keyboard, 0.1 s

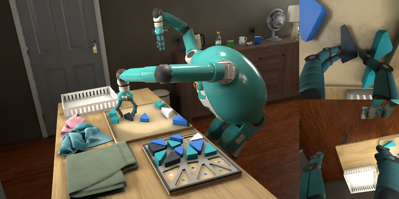R 54 267 1913, 0 100 0, 16 0 -99, 126, tips 0 -75 146, 12 74 147, -12 74 147. L -181 569 1418, 0 100 0, -96 0 -29, 48, tips 0 33 146, 12 -32 147, -12 -32 147. Base. Camera 1361, -3 33 94, 100 9 0

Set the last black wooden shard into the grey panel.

L> x6 thumb 0 -5 0 index 0 5 0 middle 0 5 0
